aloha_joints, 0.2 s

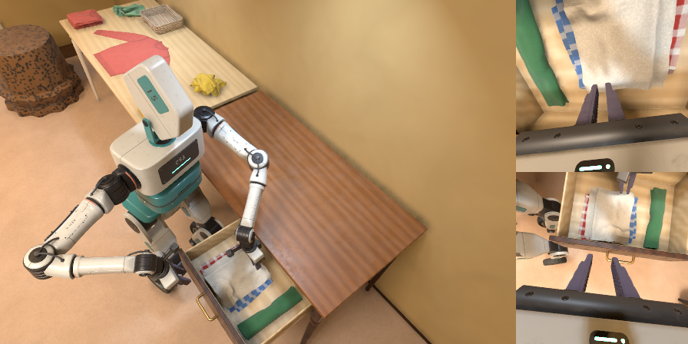R joints 107 81 -110 123 -76 68 -35, 380 -268 881, 10 36 -93, 96 -29 -1, 40. L joints 82 1 -112 67 -102 68 -34, 524 5 701, 18 10 -98, -94 29 -14, 16. Torso joints 302. Base. Camera 874 -540 2118, -36 53 -77, 80 59 3
[1.429, 0.013, -1.961, 1.172, -1.773, 1.187, -0.593, 0.12, 1.875, 1.411, -1.918, 2.141, -1.328, 1.188, -0.606, 0.31, 0.302, 0.000, 0.000, 0.000]

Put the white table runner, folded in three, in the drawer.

[1.445, 0.046, -1.936, 1.279, -1.742, 1.214, -0.547, 0.16, 1.875, 1.411, -1.918, 2.141, -1.329, 1.188, -0.606, 0.31, 0.302, 0.000, 0.000, 0.000]
